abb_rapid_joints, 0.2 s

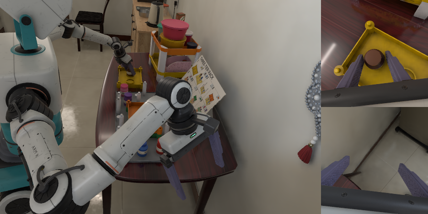R joints 122 85 -91 102 -102 105 -89, 427 -546 1110, 33 -26 -91, -94 -22 -27, 128. L joints 86 55 -113 56 -91 39 27, 639 560 813, 47 18 -86, 35 -94 0, 57. Torso joints 345. Base. Camera 94 -864 1626, 41 71 -58, 90 -42 12
T_ROB_R: MoveAbsJ [122.2,84.8,-91.4,102.1,-101.7,104.6,-89.0], vmax, fine, tool0;
T_ROB_R: g_MoveTo 128.0;
T_ROB_L: MoveAbsJ [85.9,55.3,-112.8,55.6,-91.1,39.4,27.4], vmax, fine, tool0;
T_ROB_L: g_MoveTo 56.9;
Set_torso [345.3];
Set_base [0.0,0.0,0.0];

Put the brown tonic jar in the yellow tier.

T_ROB_L: MoveAbsJ [86.0,55.3,-112.8,55.6,-91.1,39.5,27.4], vmax, fine, tool0;
T_ROB_L: g_MoveTo 63.8;
Set_base [0.2,0.0,0.0];
